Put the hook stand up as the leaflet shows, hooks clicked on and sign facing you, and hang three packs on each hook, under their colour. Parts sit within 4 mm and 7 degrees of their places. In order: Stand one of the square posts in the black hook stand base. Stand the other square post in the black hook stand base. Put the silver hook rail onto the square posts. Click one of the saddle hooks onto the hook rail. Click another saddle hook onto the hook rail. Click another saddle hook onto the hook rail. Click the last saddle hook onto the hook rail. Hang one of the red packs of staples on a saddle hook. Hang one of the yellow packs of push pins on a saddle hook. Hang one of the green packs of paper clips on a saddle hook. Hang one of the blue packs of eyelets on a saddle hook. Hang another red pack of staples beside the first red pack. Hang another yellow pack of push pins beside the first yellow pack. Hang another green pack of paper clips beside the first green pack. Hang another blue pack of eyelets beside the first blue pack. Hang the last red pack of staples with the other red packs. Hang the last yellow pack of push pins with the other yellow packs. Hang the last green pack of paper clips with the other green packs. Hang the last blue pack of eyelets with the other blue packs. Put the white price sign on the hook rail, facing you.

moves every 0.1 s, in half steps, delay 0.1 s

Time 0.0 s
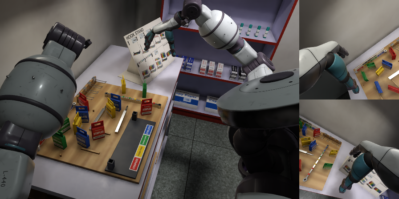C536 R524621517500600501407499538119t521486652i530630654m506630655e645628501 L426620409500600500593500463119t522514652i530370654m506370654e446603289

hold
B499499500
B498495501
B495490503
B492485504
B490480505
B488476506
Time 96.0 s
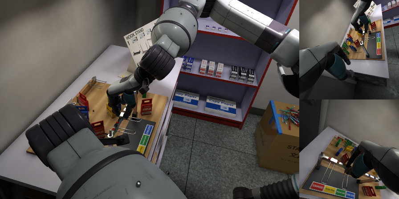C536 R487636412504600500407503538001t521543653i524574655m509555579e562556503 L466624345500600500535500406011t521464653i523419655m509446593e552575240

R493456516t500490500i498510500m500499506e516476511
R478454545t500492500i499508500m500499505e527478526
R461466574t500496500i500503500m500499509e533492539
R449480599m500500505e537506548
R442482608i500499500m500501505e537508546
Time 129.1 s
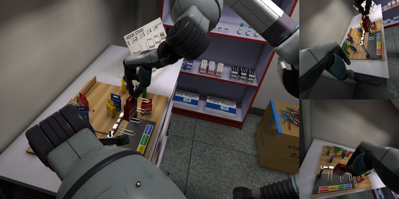C536 R500605401489599501422490561000t522550653i525567654m509556578e565530490 L466624345500600500535500406011t521464653i523419655m509446593e552575240

R543578468500478500500e479532498
R520600484500482500500e473546499
R505610495498486498500e472558503
R492600501498490498500e474558505
R483578505e480548504
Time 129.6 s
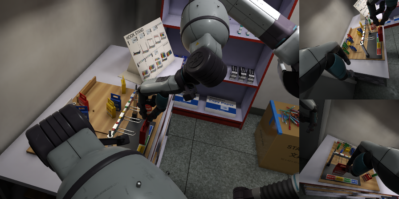C536 R509624394488599500412489546000t522550653i525567654m509556578e560538489 L466624345500600500535500406011t521464653i523419655m509446593e552575240

R481550506e488528502
Re494516501
R496502501500500502500
hold
hold
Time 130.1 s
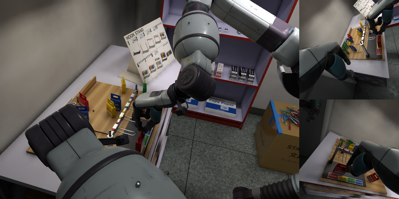C536 R506635395488599499411490544000t522550653i525567654m509556578e557545489 L466624345500600500535500406011t521464653i523419655m509446593e552575240

R493502505496502501500
R484504511494504499500
R480504512494504499500
R479504508
R477504506
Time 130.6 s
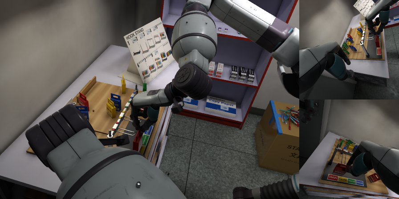C536 R504636396488599496412491546000t522550653i525567654m509556578e557547492 L466624345500600500535500406011t521464653i523419655m509446593e552575240

R475504507
R473502507e500500500
R471502507e500498498
R469500508
R469502510
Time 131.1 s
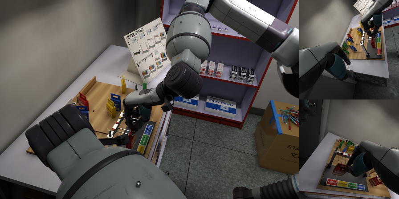C536 R497637398488599496412492546000t522550653i525567654m509556578e557548492 L466624345500600500535500406011t521464653i523419655m509446593e552575240

R479504508
R487506504
hold
hold
hold
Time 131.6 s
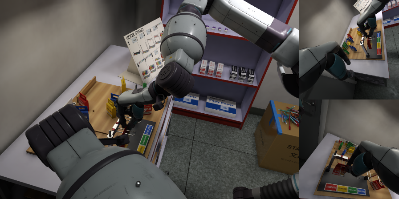C536 R492638399488599496412492546000t522550653i525567654m509556578e557550493 L466624345500600500535500406011t521464653i523419655m509446593e552575240

hold
hold
R502498500
hold
hold
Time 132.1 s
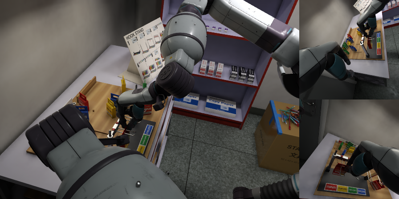C536 R493637399488599496412491546000t522550653i525567654m509556578e557550493 L466624345500600500535500406011t521464653i523419655m509446593e552575240

hold
R500502500t501505498i501495498
Rt500502499i500498499
Rt500499500i500501500
hold
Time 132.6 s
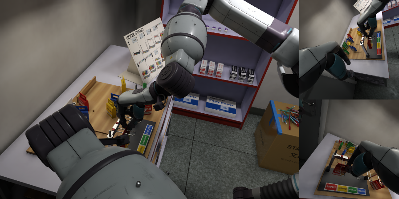C536 R493638399488599496412491546000t522549652i525568654m509556578e557550493 L466624345500600500535500406011t521464653i523419655m509446593e552575240

Rt500499500i500501500
R500494500t500499500i500501500
R496472503t500497500i499503500
R489450508t500494500i499506500m500498503e515470503
R466446524502498500500t500494500m500500505e521470515
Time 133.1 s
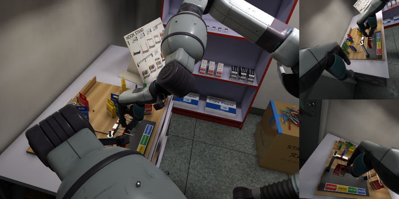C536 R493637399488599496412491546000t521547653i525569654m509556578e557549493 L466624345500600500535500406011t521464653i523419655m509446593e552575240

R439454544502494498500m500499510e523484524
R416468562502492498500m500501506e519500529
R403476568502492498500t500499501m500500503e516508530
R399486573502492498500m500500503e511514525
R399498571502492500500i500501500m500500503e503522518
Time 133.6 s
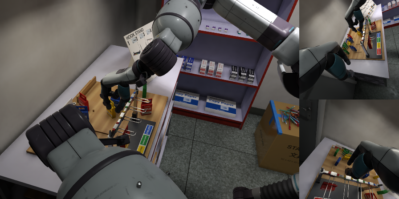C536 R477625410490599497410492542004t521541653i524575655m509555587e562545498 L466624345500600500535500406011t521464653i523419655m509446593e552575240

R403512570502492500500e498526513
R407528568502492500500m500500503e491532506
R414548562502492500500
R421568557502492502500
R428586552504490501500m500499501e477560494
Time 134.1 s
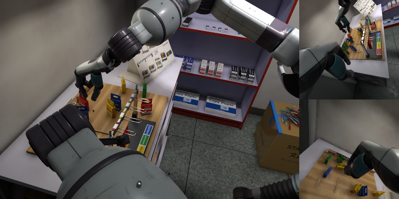C536 R453629427493600498407494535004t521541654i524576655m509555592e561552500 L466624345500600500535500406011t521464653i523419655m509446593e552574240

R435594546504492501500e478560492
R453592533502494500500e480554491
R473582519
R487546508500498502500
R498522502
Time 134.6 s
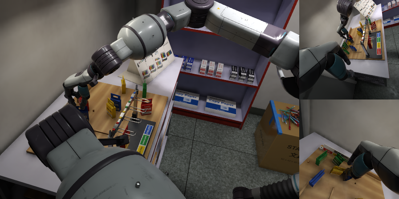C536 R439650437495600500405495530004t521541654i524576655m509554593e556566499 L466624345500600500535500406011t521464653i523419655m509446593e552575240

hold
hold
hold
hold
R500502500
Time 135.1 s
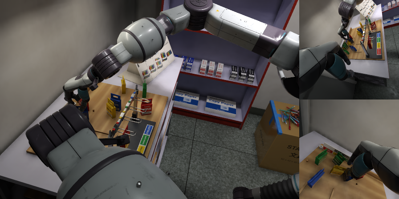C536 R439652438494600500405494529004t521541654i524576655m509554593e555568499 L466624345500600500535500406011t521464653i523419655m509446593e552575240

R500502500
hold
hold
R498512500t500503500
R500522498t500506500i500497501
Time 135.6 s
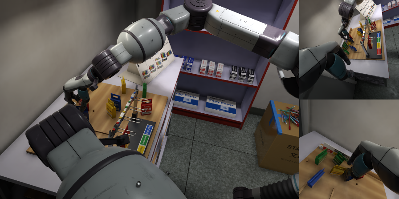C536 R439653438494600500405494529004t521541654i524576655m509554593e555568499 L466624345500600500535500406011t521464653i523419655m509446593e552575240

R500530498500498500500t500506500
R500526498t500506499i500495500
R500518500t500506500i501493500
Rt500505500i501493500
Ri501493500
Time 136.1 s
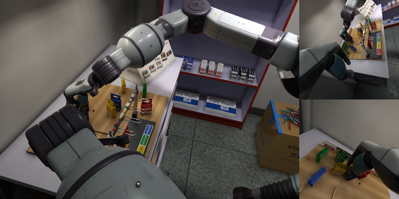C536 R439659437494600500404494529000t521549654i524570656m509554593e554572498 L466624345500600500535500406011t521464653i523419655m509446593e552575240

Rt501502498i501496498
Rt501506497i501493497m500500497
Rt501511496i501493497m500499496
Ri501495497
Rt502512497i501496498m500500496
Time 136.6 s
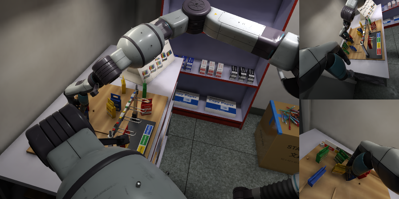C536 R439659437494600500404494529000t521548654i525564655m509554590e555572498 L466624345500600500535500406011t521464653i523419655m509446593e552575240

Rt502512496i501495497m500500496
R502486500t502509497i501492497m500500496e502486500
R502462500t501507497m500500496e507474503
R511432496500502502500e511456506
R530414488m500500496e521448515
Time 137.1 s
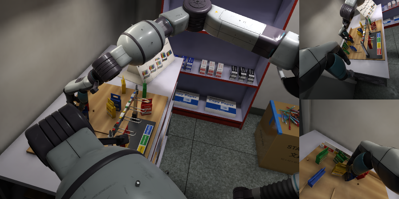C536 R439654437494600500404494529000t521551652i525568655m509554584e555569498 L466624345500600500535500406011t521464653i523419655m509446593e552574240

R544396484498504500500e528436519
R550388483498504500500e530436519
R552390483498504500500t502508498m500501498e531436517
R551384479500504500500e533432512
R553386480500506500500e534432510
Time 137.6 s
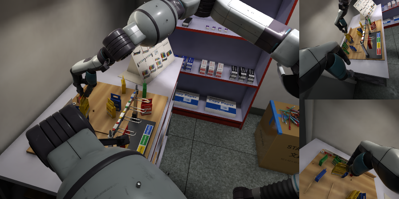C536 R450628433491600499406492532000t521551652i525568655m509554580e562555503 L466624345500600500535500406011t521464653i523419655m509446593e552575240

R561398479m500502499e534440510
R569412475498504498500e535448512
R580430471498504500500e535452512
R594454467498506500500e532458510
R605476463e530464511
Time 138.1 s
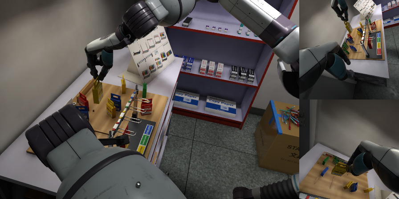C536 R468606427490599499407491536000t521551653i525568655m509556578e571540506 L466624345500600500535500406011t521464653i523419655m509446593e552575240

R613490459500504498500e526470508
R618498458500506498500e524474508
R620502456500506498500e519476503
R617504459500504498500e516474499
R607514462500504498500e509478494
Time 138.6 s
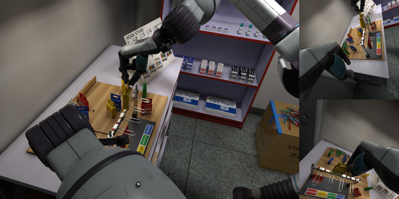C536 R496604417488599499409490540000t521551653i525568655m509556578e578533509 L466624345500600500535500406011t521464653i523419655m509446593e552575240

R594530467500504498500e498488490
R571556475500504498500e483506487
R544580484500504498500e471524487
R521600490e461542487
R504606497500502498500e457554487
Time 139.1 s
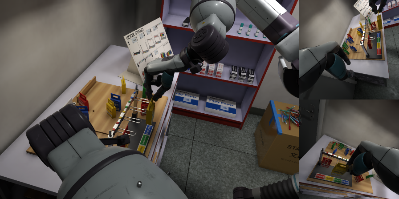C536 R514616411488599498410490543000t521551653i525568655m509556578e576532507 L466624345500600500535500406011t521464653i523419655m509446593e552574240

R492596501e464548494
R483576505e473540495
R483548505
R489520504
R498504500
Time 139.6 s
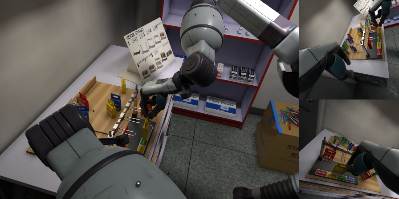C536 R511635412489599498411490544000t521551653i525568655m509556578e568543505 L466624345500600500535500406011t521464653i523419655m509446593e552575240

hold
hold
R500500500
hold
R496502501500502502500
R488504502505506505500
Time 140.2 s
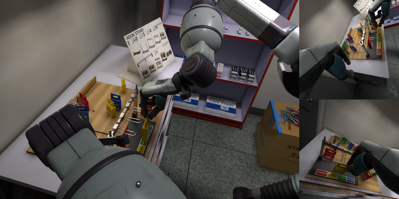C536 R511635412488599498411490544000t521551653i525568655m509556578e568543505 L466624345500600500535500406011t521464653i523419655m509446593e552575240

R482504503507508505500
R478504502
R474504505502502502500
R475504507
R475504509e497504496
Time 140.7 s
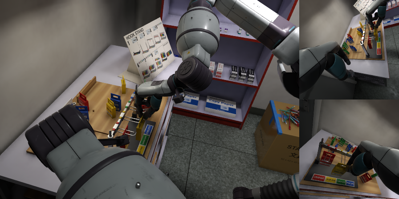C536 R506636413486599502413486547000t521551653i525568655m509556578e565544502 L466624345500600500535500406011t521464653i523419655m509446593e552575240

R471502507e497502496
R469502506e498502498
R469500506e498506500
R475502507e498506498
R483504505e498506500
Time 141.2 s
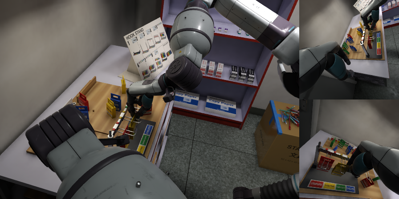C536 R499637414486599502413486547000t521551653i525568655m509556578e565545502 L466624345500600500535500406011t521464653i523419655m509446593e552575240

R490504502e498504498
Re498504498
hold
hold
hold
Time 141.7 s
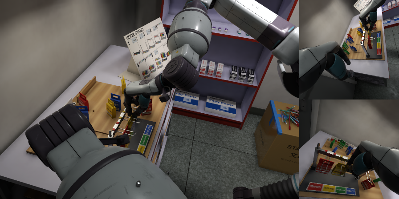C536 R497637415486599502413486547000t521551653i525568655m509556578e564546502 L466624345500600500535500406011t521464653i523419655m509446593e552574240

R500502500t502506498i501493497
Rt501502499i501498499
Rt500499500i500501500
hold
Rt500499500i500501500
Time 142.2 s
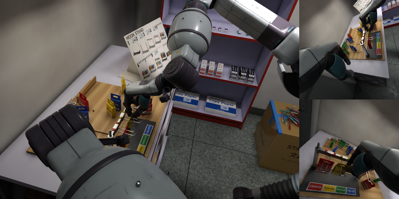C536 R497638415485599502413486547000t521550653i525569655m509556578e564546502 L466624345500600500535500406011t521464653i523419655m509446593e552574240

R500494500t500499500i500501500
R498474500t500497500i499503500
R492452503500502500500t500493500i499506500m500499504e514472501
R465448510500504498500t500493501m500496506e512472498
R434458520500508498500m500499510e503484493
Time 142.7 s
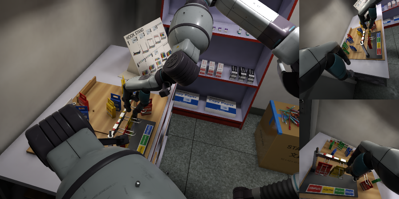C536 R496633415485599502413486547000t521546653i524572655m509556579e566544502 L466624345500600500535500406011t521464653i523419655m509446593e552575240

R407468527499512496500t501497500m500501506e492498487
R396476531499512496500m500500504e484504480
R388484532500512498500m499500503e477510476
R386490535500514500500t500499500e472516470
R388498534500514498500m500500503e467522465
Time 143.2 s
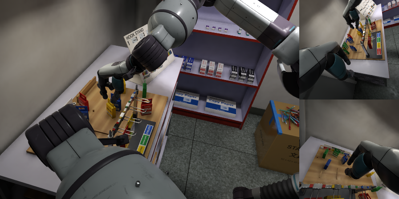C536 R472625422489599503418489556004t522541653i524576655m509554590e564543498 L466624345500600500535500406011t521464653i523419655m509446593e552575240

R390506534500514498500m500500503e465528462
R392520532500514500500e462534458
R398538531500514500500e459542454
R405556527500512500500e457550451
R413570526500514500500
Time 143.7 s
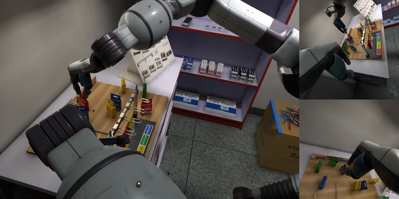C536 R448628430493600503424493565005t521540653i524576655m508554593e554550488 L466624345500600500535500406011t521464653i523419655m509446593e552575240

R421582522500514500500
R427586521500512500500
R446584516500508502500e470560457
R467576510500506502500
R486546502
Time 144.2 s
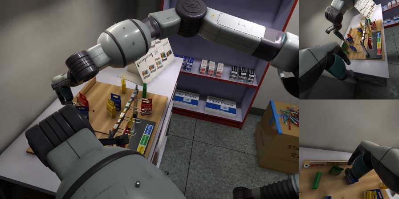C536 R428649436496600503432495573005t521540653i524576655m508554593e544567476 L466624345500600500535500406011t521464653i523419655m509446593e552575240

hold
hold
hold
hold
R500512500t500503500i500496500
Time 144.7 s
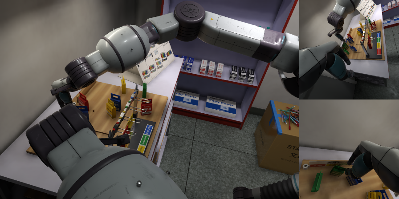C536 R427653436495600503432494573005t521540653i524576655m508554593e543570474 L466624345500600500535500406011t521464653i523419655m509446593e552574240

R500524500t500505500i501494500
R502530498i501494500
R502526498t500504500i501494500
R502516498t500504500i501494500
Rt500504500
